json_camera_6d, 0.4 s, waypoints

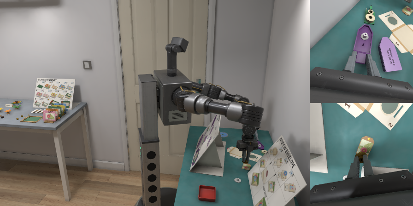R 536 333 1572, 3 93 36, 99 -7 10, 12. L 707 257 1888, 11 90 -41, -99 7 -10, 27. Base. Camera 942, -3 -94 -35
{"right": {"position": [0.536, 0.333, 1.572], "rotation": [-0.120, -0.351, 0.929, 0.992, -0.075, 0.100], "gripper": 0.012}, "left": {"position": [0.707, 0.257, 1.888], "rotation": [0.064, -0.421, -0.905, -0.992, 0.070, -0.103], "gripper": 0.027}, "base": [0.000, 0.000, 0.000]}

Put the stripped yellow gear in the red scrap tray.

{"right": {"position": [0.435, 0.376, 1.461], "rotation": [-0.118, -0.349, 0.930, 0.992, -0.072, 0.099], "gripper": 0.000}, "left": {"position": [0.707, 0.257, 1.888], "rotation": [0.064, -0.418, -0.906, -0.992, 0.071, -0.103], "gripper": 0.000}, "base": [0.000, 0.000, 0.000]}
